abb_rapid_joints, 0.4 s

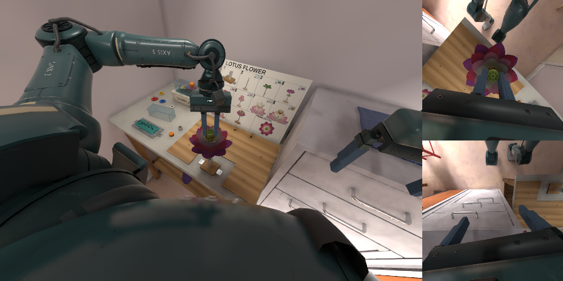R joints 133 40 -114 120 -59 80 -121, 356 -138 301, 0 0 -100, -20 98 0, 110. L joints 107 59 -105 117 -67 87 -94, 357 221 215, -22 -13 -97, -52 86 1, 24. Torso joints 396. Base. Head 34 49. Camera 94 43 535, 54 36 -76, 55 -83 0
T_ROB_R: MoveAbsJ [133.3,39.6,-114.2,119.6,-59.0,79.8,-121.4], vmax, fine, tool0;
T_ROB_R: g_MoveTo 110.0;
T_ROB_L: MoveAbsJ [107.0,59.1,-104.5,116.5,-67.2,87.5,-93.5], vmax, fine, tool0;
T_ROB_L: g_MoveTo 23.9;
Set_torso [396.5];
Set_base [0.0,0.0,0.0];
Set_head [33.6,49.1];

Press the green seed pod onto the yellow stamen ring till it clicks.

T_ROB_L: MoveAbsJ [107.3,59.2,-104.2,116.5,-66.9,87.8,-93.5], vmax, fine, tool0;
T_ROB_L: g_MoveTo 0.4;
Set_base [-0.1,0.2,0.0];
